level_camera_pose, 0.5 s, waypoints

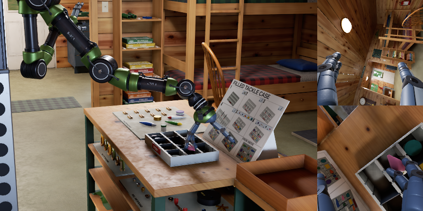R 197 649 1810, 6 96 -29, -97 12 21, 126, tips 0 -104 126, 12 78 144, -12 45 147. L -440 240 2842, 35 -29 89, 10 96 27, 126, tips 0 75 145, 12 -74 147, -12 -74 147. Base. Camera 718, 0 26 97, 100 -1 0
R549662703506596471403512521126t500500500i500500500m500500500 L390560960535471589510596527126t500500500i500500500m500500500 B500500500

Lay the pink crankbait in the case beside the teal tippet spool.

R549668703506596471403512521126t500501500i500494502m500507500
